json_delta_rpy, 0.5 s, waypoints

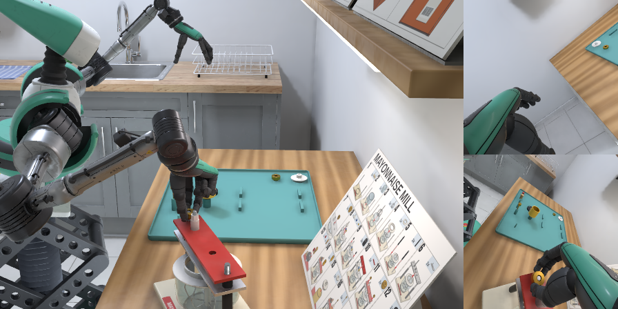R 302 -529 173, 0 1 -100, 58 82 1, 18, tips 16 30 124, 24 62 125, 6 63 125, -10 43 56, -22 42 51. L 529 395 294, 0 1 -100, -94 34 1, 96, tips 15 12 123, 21 -106 124, 4 -106 125, -13 -107 122, -28 -104 102. Base. Camera 107 -1458 640, 27 90 -35, 96 -29 0

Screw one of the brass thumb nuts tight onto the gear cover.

{"right": {"position": {"x": 0.7, "y": -0.7, "z": -1.3}, "rotation": {"roll": 0.0, "pitch": 0.0, "yaw": -19.2}, "grip": 0.03, "thumb": {"thumb_x": -1.0, "thumb_y": 17.0, "thumb_z": -5.0}, "index": {"index_x": -1.1, "index_y": -7.0, "index_z": -2.1}, "middle": {"middle_x": 0.2, "middle_y": -8.7, "middle_z": -3.2}, "ring": {"ring_x": -0.2, "ring_y": 0.3, "ring_z": -0.2}, "little": {"little_x": 0.4, "little_y": 0.0, "little_z": 0.0}}, "left": {"position": {"x": 0.5, "y": 0.0, "z": -0.3}}, "base": {"forward": -0.1, "left": -0.2, "turn_left": 0.0}}
